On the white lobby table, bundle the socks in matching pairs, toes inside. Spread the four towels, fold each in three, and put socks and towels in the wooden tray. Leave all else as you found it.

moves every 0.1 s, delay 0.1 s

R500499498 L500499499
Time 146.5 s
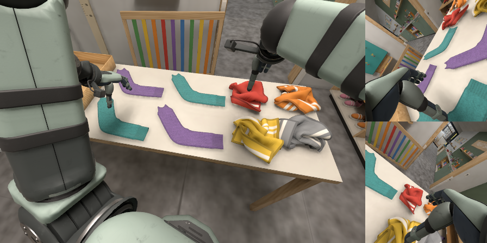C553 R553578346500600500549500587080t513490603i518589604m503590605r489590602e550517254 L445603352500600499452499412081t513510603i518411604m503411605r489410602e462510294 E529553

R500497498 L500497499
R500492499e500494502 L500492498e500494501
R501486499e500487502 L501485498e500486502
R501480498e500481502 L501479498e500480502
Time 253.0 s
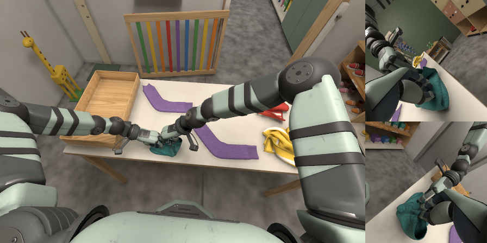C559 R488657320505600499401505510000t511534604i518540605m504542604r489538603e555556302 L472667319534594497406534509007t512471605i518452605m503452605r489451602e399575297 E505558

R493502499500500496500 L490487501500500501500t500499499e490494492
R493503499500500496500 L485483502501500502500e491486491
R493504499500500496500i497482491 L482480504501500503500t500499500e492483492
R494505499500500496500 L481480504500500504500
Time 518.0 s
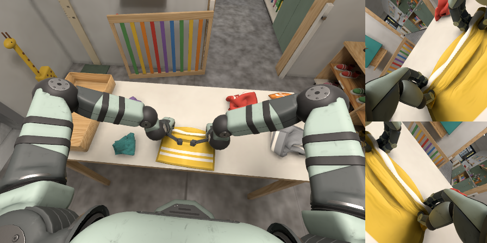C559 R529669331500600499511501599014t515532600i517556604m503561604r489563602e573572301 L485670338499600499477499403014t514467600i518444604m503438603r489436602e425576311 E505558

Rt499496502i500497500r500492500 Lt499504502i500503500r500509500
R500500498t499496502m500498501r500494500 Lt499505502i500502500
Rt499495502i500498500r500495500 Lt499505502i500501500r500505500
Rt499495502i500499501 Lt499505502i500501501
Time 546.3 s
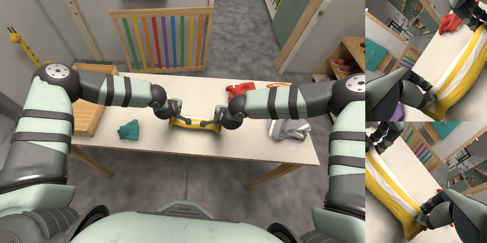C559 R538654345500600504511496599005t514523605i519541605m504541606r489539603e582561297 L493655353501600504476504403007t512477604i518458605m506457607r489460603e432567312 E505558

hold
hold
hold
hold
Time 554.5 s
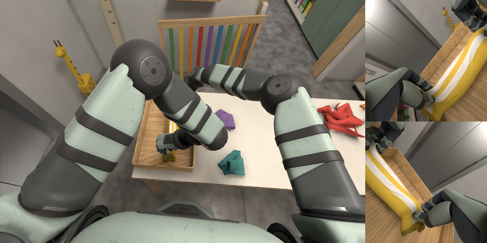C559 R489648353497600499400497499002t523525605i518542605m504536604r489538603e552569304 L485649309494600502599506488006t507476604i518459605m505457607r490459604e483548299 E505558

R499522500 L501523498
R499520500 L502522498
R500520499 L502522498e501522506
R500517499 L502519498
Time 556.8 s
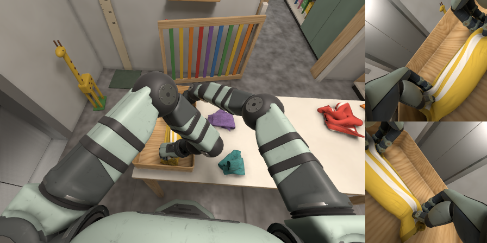C558 R489665354497600500400497499003t522526605i518544606m504539605r489542603e547582304 L485665310494600502599506488007t507475604i518457606m504455607r489456604e486564303 E505558

Rt490475500i500529499m500530501r500524499 Lt506523500i500471499m499471498
Rt493475499i499524497m501520498r502512498 Lt504524499i499478497m500480496r502486498
Rt495482497i499513497m501512497r501508498 Lt503517498i500490498m500491498r501493498
Rt497489497i500503500m500504499r501505499 Lt501511498i500497500m500499500r501497499
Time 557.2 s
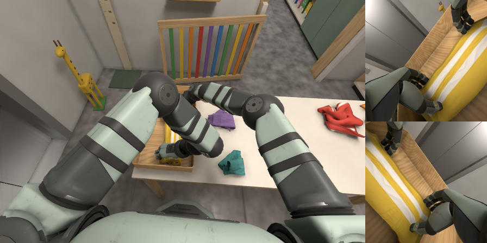C559 R489665354497600500400497499058t512504605i517575605m504573606r489570603e547582304 L485666309495600502599505488059t514497604i518426605m503425605r489428603e486565302 E505558

Ri500498501m499500500 Lt500505499
Rt501504501i500494501r500499500 Lt500501499i500501500
Rt503515502i500491500m500496500r500495500 Lt499498500i500501500m500501500
Rt502507502i500499500m500499500r500501500 Lt499495501
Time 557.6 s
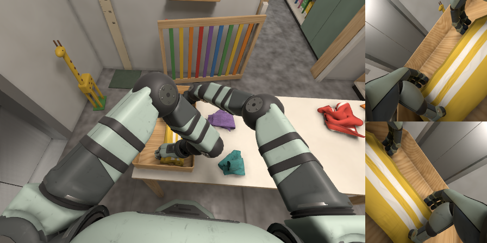C559 R489666354497600500400497499059t511501604i517572605m503575605r489573602e547582304 L485666309495600501599505488065t514503603i518426605m503425606r490425602e486565302 E505558

Rt502506501i500498500m500498500r500499500 Lt499493502
Rt501509500i500494500m500496500r500497500 Lt499493502i500503500m500501500r500503500
Ri500494500r500493500 Lt500488501i500506500m500503500r500506500
Rt501506500m500496500r500493500 Lt500486500i500508500m500504500
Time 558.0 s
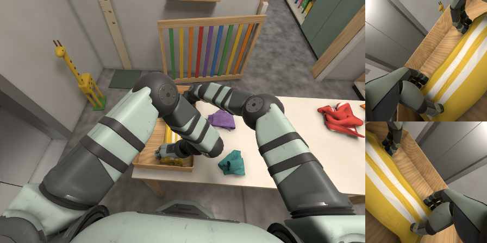C559 R489666354497600500400497499048t513509605i517568605m503571605r489570602e547582304 L485666309495600501599505488058t513497605i518427605m503426605r490427602e486565302 E505558

Rt500503500i500497500m500496500r500493500 Lm500504500r500505500
Rt500501500m500496500r500494500 Li500505499m500505499r500505500
Rr500495500 Li500505499m500506499r500507500
Ri500498500m500498500r500496500 Li500504500m500505500r500507500
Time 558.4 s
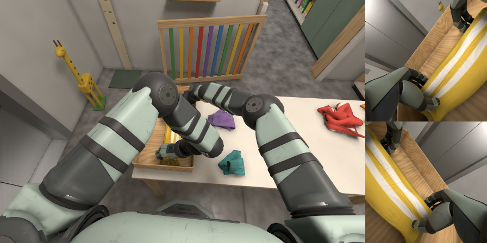C559 R489666354497600500400497499040t513513605i517564605m503567605r489562602e547582304 L485666309495600501599505488040t513485605i518435605m503431605r490434602e486565302 E505558

Rm500498500 Lt500500499m500504500r500506500
Rr500498500 Lr500505500
R500494499r500498500 L500494499i500501500m500502500
R500483499i500499500m500499500 L500483499t500501500
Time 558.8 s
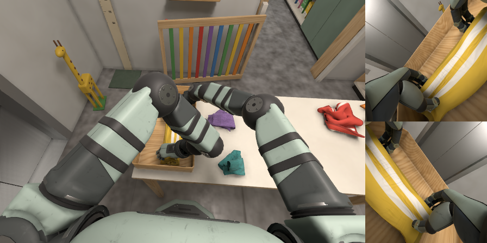C559 R489665354497600500400497499038t513513605i517563605m503565605r489559602e547582303 L485666309495600501599505488036t513485604i518438605m503436605r490441602e486565302 E505558

R501475499500501500500 L499475499500501500500r500501500
R505474499500503500500m500499500 L500474500500502500500m500501500r500501500
R508475499500504500500r500499500 L501476501500504500500
R508475500500504500500t500498500i500505500m500503500r500510500 L501476501500505500500e500476493
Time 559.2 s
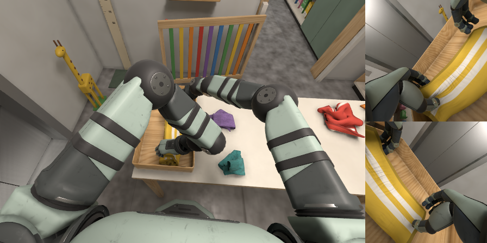C559 R490656354497600500400497501037t513513604i517562605m503564605r489558602e550575304 L485656309495600502599505485036t513486604i518438605m503437605r490443602e484557302 E505558

R508475500500505500500t500495500i500508500m500507500 L500476501500505500500e501474490
R509476500500505500500t500491500i500511500m500510500r500515500 L500476501500505500500i500497500m500498500r500492500
R509476500500505500500r500510500 L501476501500504500500t499504500i500493500m500494500r500490500
R508476501500505500500 L501476502500504500500t499507500i500490500m500491500r500489500
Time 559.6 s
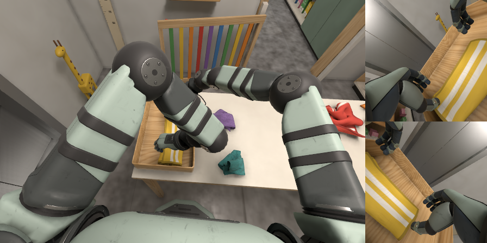C559 R494646354497600500400497508051t513508605i517571605m503571605r489570603e556566304 L486646310496600502597505478037t513486604i518437605m503437605r490439602e483547299 E505558

R508477501500505500500 L500477502500505500500t500509500i500490500m500490500r500488500
R508476500500504500500e512489497 L500477502500505500500
R506480499500503500500e510491497 L501481501500504500500
R503490499 L500489500
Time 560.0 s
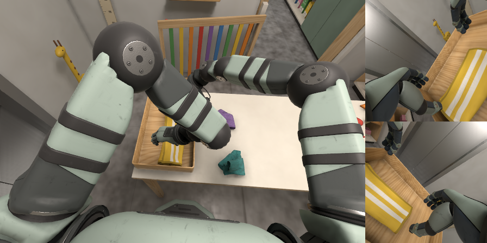C559 R498635355496600500401496516056t513504605i517574605m503574605r489574603e563558302 L486636312496600502596504471056t513495604i518426605m503426605r490426602e480537295 E505558

hold
hold
hold
hold
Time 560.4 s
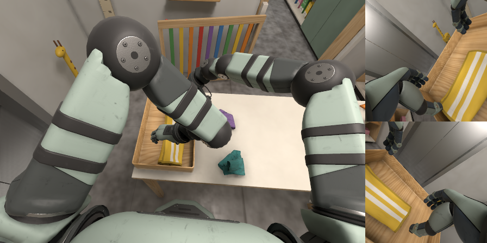C559 R498635355497600500401497516056t513504605i517574605m503574605r489574603e563558302 L486635312496600502595504471057t513495604i518426605m503426605r490425602e480537295 E505558

R496502498500501499500t500502500i500498500m500499500r500499500 L498503499500501500500t500496500i500502500m500501500r500501500
R492506499t500506500i500495500m500495500r500496500 L496507499499503499500t500493500i500505500m500505500r500505500
R490509500500502498500 L495509499499504498500i500506500
R489509500t500505500i500495500m500495500r500495500 L495509500499504498500t500494500i500506500m500505500r500505500
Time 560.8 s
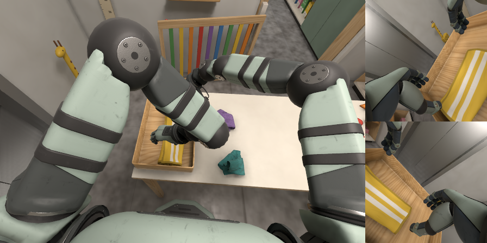C559 R496637355498600500401498517051t513508605i517571605m503571605r489572603e561558302 L485637312497600501595503468050t513491604i518429605m503428605r490428602e479537296 E505558

R490508499500502498500t500504500i500495500m500495500r500495500 L495508500499503498500t500496500i500505500m500505500r500505500
R490508499t500504500i500495500m500495500r500495500 L495508499499503498500t500496500i500505500m500505500r500505500
R491508499500501498500t500504500i500495500m500495500r500495500 L495508499500504498500t499497500i500505500m500505500r500505500
R491508499499501498500t500504500i500495500m500495500r500495500 L495508500500504498500t499497500i500505500m500505500r500505500
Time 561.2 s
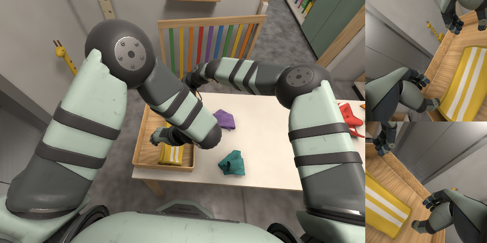C559 R492641355500600500402500519040t513513605i517565605m503565605r489566603e557560303 L484641312500600500593500463039t513486604i518435605m503434605r490434602e478539298 E505558

R490508499499502498500t500504500i500495500m500495500r500494500 L496508500499504498500t500496500i500505500m500504500r500505500
R490509499500502498500t500504500i500495500m500495500r500494500 L496508500499504498500i500505500m500504500r500505500
R491508500500502498500t500504500i500495500m500495500r500494500 L495508499499503498500t500497500i500504500m500504500r500505500
R491508500t500504500i500495500m500495500r500494500 L495508499499503498500t500497500i500505500m500504500r500505500
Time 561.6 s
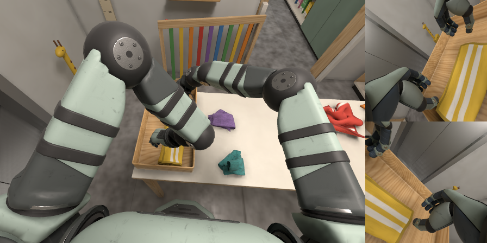C559 R488644356503600499402503522029t513517605i517559605m503559605r489560603e552563304 L482645312503600499591497458030t513482604i518441605m504439605r490440602e476540299 E505558

R490508499500501499500t500504500i500495500m500495500r500494500 L496508500499504499500t500497500i500505500m500504500r500505500
R491509499500502498500t499505500i500495500m500495500r500494500 L496508500499504499500t500497500i500505500m500504500r500505500
R491508499500502498500t499505500i500495500m500495500r500494499 L496508499499504498500t500497500i500505500m500504500r500505500
R492508500500501498500t500505500i500495500m500495500r500494499 L496508499500503498500t500496500i500505500m500504500r500505500
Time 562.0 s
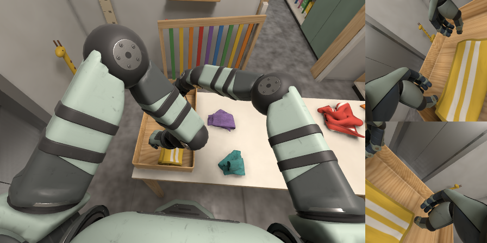C559 R484648356506600498403506524018t513522605i517553605m503553605r489552603e547566304 L481648313505600497588495453021t513479604i518447605m504444605r490446602e475542301 E505558

R494509499500501499500t500505500i500495500m500495500r500494500 L497509499500502499500i500505500m500504500r500505500
R498511499t500505500i500495500m500495500r500495500 L499510499t500496500i500505500m500504500r500505500
R501511499t500505500i500495500m500495500r500495500 L500511499t500496500i500505500m500505500r500505500
R501511499t500505500i500494500m500495500r500496500 L501511500t500496500i500505500m500505500r500505500
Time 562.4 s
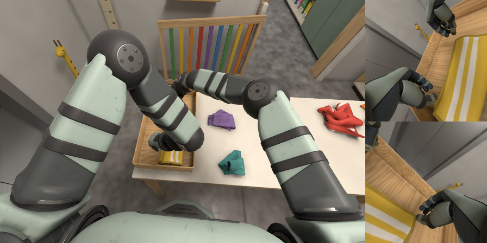C559 R482653356507600498404507525007t513528605i517547606m503547605r489546602e543570304 L480653313506600497587493451012t513475604i518453605m504449605r490452602e474545302 E505558

R500511499t500505500m500495500 L501511499t500496500i500505500m500505500r500505500
R500511498t500505500 L500511499t500496500m500505500r500504500
R500510498t500506500 L499511499t500496500m500505500
R500511499t500505498i500496498m500498499 L500511499t500496500m500504500
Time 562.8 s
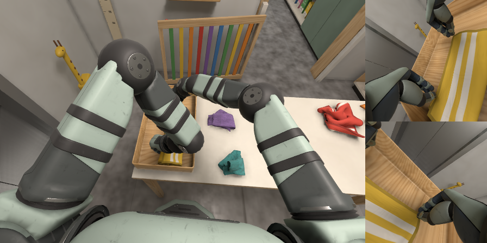C559 R482658356507600498403507525000t513533605i517543606m503542605r489542602e542574303 L480658313506600497587493451000t513470604i518458605m504456605r490457602e476550304 E505558

R500511499t501513495i500492497m500496498 L501511499t500496500e499514505
R501510498t501513495 L500510499t500496500e497515506
R501506498t501507498i500496499m500499500 L500507499t500495500
R500501499t501503499i499495498m500499500r500498500 Lt500497499i500502499
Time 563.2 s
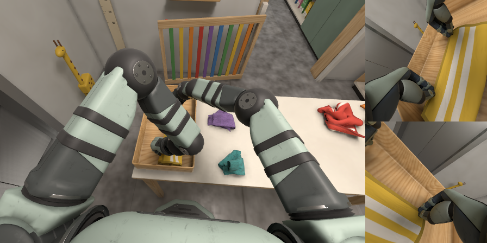C559 R483662356507600498403507525000t512536604i518542606m503540605r489542602e541577303 L480662312506600496587493451000t513467605i518458606m504458605r490458602e476554305 E505558

Rt502512495i498489495m501496498r500496500 Lt501488495i499510496m500504498r500504500
Rt503523488i497483492m501493496 Lt502479490i498516493m500507497
Rt504528485i497482491m501492496 Lt504473485i497519490m501509495
L499499499
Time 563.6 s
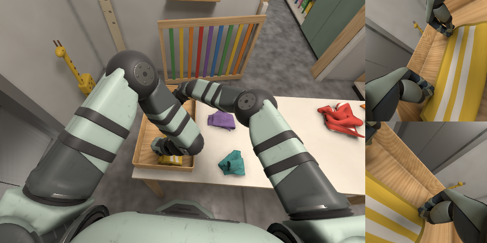C559 R482662356507600498403507525000t511538603i518541605m503540604r489539602e541578303 L480663313506600497587493451000t512463603i518460605m503460604r490461602e476555305 E505558

Rt505524487i497483491m501492496 Lt505476487i497517491
L500499499m502507496
Lt504486494i498507496m502503498r500497500
R500500498m501491495 L500501499t502494497i500504498m501501499r500496500
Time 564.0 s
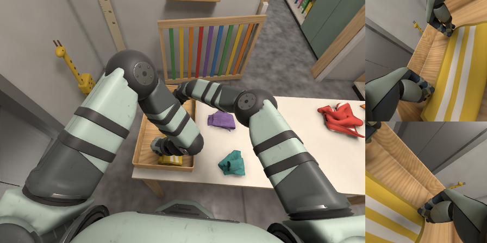C559 R482662356507600498403507525000t511541602i518538604m503540605r489538602e541578303 L480663313506600497587493451000t511459602i518462604m503460604r490461602e476555305 E505558

R500503498 L500503499t501499499i500501500m501500500
R500505499 L500505499t500503500i500499500m500500501
R500505499 L500505499t501498499i499505498m500503499r500503500
R500504499 L500505499t502487494i498512495m501506497
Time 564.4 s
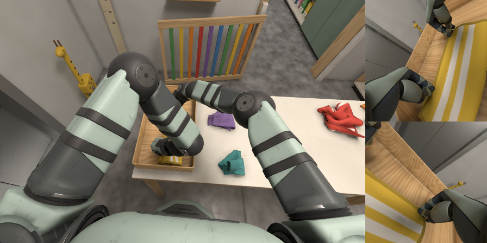C559 R482664356507600498403507525000t511541602i518538604m503540605r489538602e540579303 L480664313506600497587493451000t511461602i519459605m503459605r490458602e476556306 E505558

R500504498 L500505499t504477487i497517491m501509495
R501504498 L500506499t505478488i498517491
R501505499 L500506499t507477488i500515491r500501500e496509504
R501504499 L500504499i499515492e495509504
